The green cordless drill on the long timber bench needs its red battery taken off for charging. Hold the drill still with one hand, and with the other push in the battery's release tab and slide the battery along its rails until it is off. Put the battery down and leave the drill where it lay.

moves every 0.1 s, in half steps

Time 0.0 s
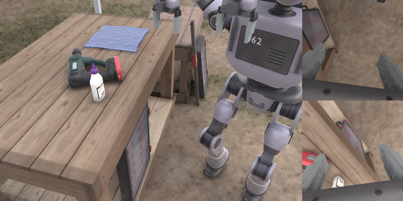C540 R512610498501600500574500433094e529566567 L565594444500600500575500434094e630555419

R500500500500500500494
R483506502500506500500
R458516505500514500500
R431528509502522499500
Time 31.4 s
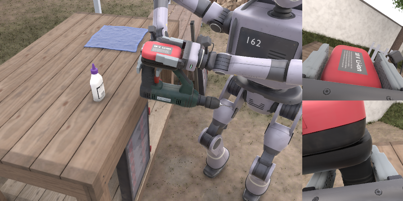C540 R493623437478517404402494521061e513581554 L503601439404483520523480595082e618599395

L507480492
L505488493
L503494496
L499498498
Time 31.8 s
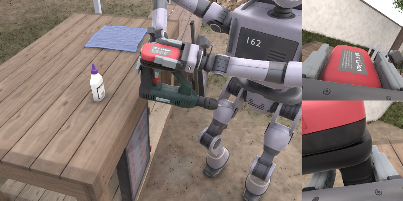C540 R492625438478518404402493521061e513583555 L502602439404482520523480595082e618602395

L498502501
L498506501
L496506502
L498504501
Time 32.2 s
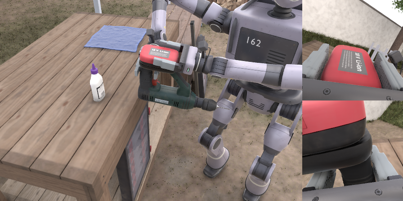C540 R491627439478518404402493521061e512584555 L501605440404482520524479595082e616604396

hold
hold
hold
L500498500496498502510
L500498500496498502503
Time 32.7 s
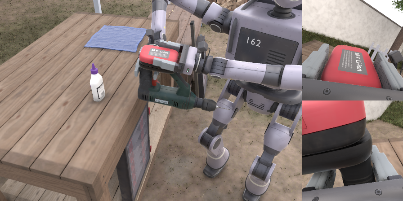C540 R490628439478518404402493521061e512585555 L500605440404482520524479595082e616604396

hold
hold
hold
L506504504
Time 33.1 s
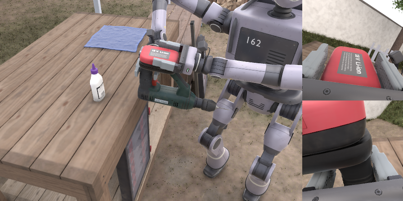C540 R491628439478520404403492521061e513583555 L500604440404482519523480595085e616604396

L506508504498500501500
L499506503
L491500504
L486496507
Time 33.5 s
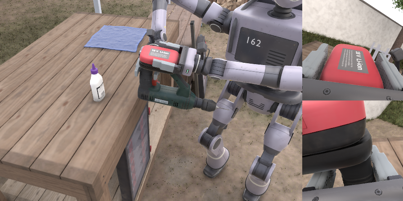C540 R490628439478520404403492521061e513583555 L500606440404482520523481595085e616605396

L481496507
L478496509e483504520
L476496510499498503500e480504523
L472494511e477506527
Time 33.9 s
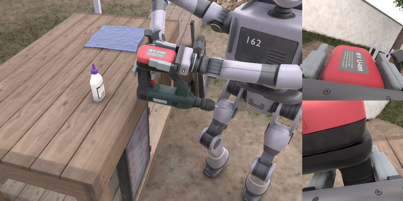C540 R488628439476519405403495523061e512585556 L497605440403483520523481596085e614605399

L472494511
L477496511
hold
hold
L485496510501498506460
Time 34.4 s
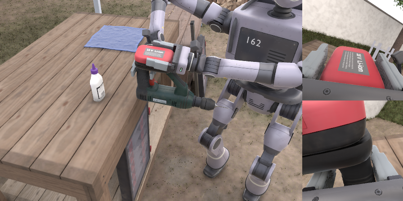C540 R487628440476519405403498524061e512585556 L495605441403484520523481595085e613604400

L485496510501498506460
L485496510501498506460
hold
L484498508501496506490
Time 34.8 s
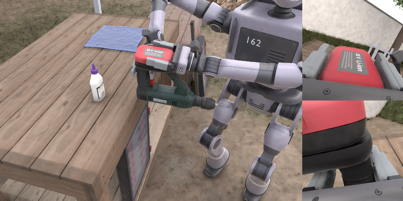C540 R487628440477520405403498523061e512586557 L495605441404484521524481595082e613605400

L484498508501496506490
L484498508500496504490
hold
hold
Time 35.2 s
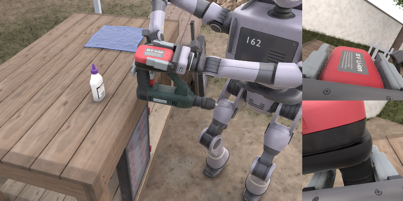C540 R487628440477519405403498523061e512586557 L495605441403484521524481595082e613604400

hold
L484496508
L486492507
L488488504
L490482503
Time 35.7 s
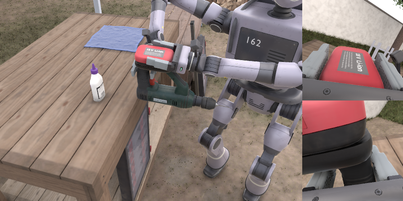C540 R488628440477519405403498523061e512586557 L495605441403484521523481595082e613604400

L491474500
L493468499
L495462498
L496456496
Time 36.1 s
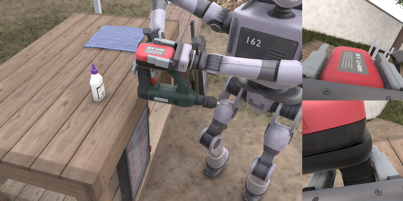C540 R488626439477518404403499523061e513585556 L496602440403485521523482596082e614602399

L496452493504498507500
L498446492
L499444489
L499452494
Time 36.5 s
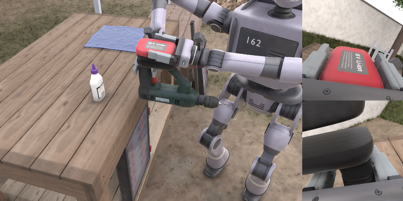C540 R490627439478519404403496522061e513583555 L496595439404482520523482596082e615599399

L499486503
L503494501
hold
hold
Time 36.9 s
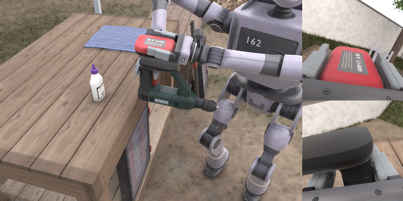C540 R491627438478519404403492521061e513583555 L496594439404482519523481596082e615599399

hold
R499494512499498489500
R494492523499494489500
R487492533499492489500
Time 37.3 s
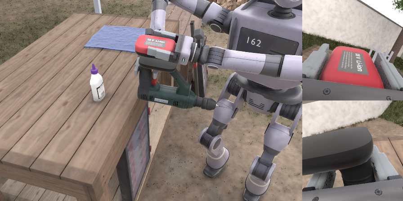C540 R490628441481520404402493518061e512588559 L496594439404482519523481596082e615599399

R486492534499494489500 L502496504
R487494529499496489500
R487490524499496489500
R487488524
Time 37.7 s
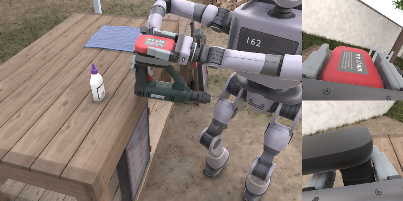C540 R486629447486522404401494513061e513606569 L496594439404482519523481596082e615598399

R489484523497496490500
R486484529497494490500
R477490545499490489500
R467488561498488487500
